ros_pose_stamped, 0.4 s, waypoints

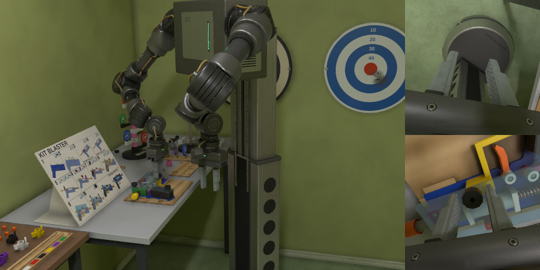R 194 -246 68, 1 1 -100, 82 57 1, 33. L 249 250 181, 0 0 -100, 42 -91 0, 37. Base. Camera 992 1447 716, -50 -83 -25, -85 52 -3
right_pose: {position: {x: 0.1937, y: -0.2461, z: 0.0682}, orientation: {x: 0.463, y: 0.886, z: 0.004, w: 0.003}}
right_gripper: {position: 0.0331}
left_pose: {position: {x: 0.2491, y: 0.2496, z: 0.1808}, orientation: {x: -0.976, y: -0.217, z: 0.001, w: 0.002}}
left_gripper: {position: 0.0375}
base: {forward: 0.0000, left: 0.0000, turn_left: 0.000}

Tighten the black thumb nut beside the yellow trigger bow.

right_pose: {position: {x: 0.1944, y: -0.2459, z: 0.0680}, orientation: {x: -0.003, y: 1.000, z: 0.004, w: 0.001}}
left_pose: {position: {x: 0.2495, y: 0.2499, z: 0.1807}, orientation: {x: -0.976, y: -0.216, z: 0.002, w: 0.002}}
